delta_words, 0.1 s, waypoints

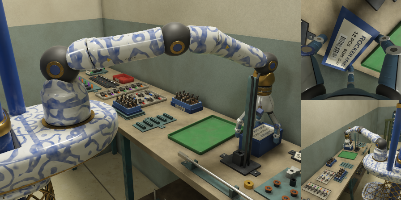R 362 489 891, -1 100 0, -62 0 79, 125, tips 0 -71 147, 61 35 147, -60 35 147. Base. Camera 539, -1 37 93, 100 4 0

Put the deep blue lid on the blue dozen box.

R down 2 ccw 1 open 1t500500500i500500500m500500500 B500500500
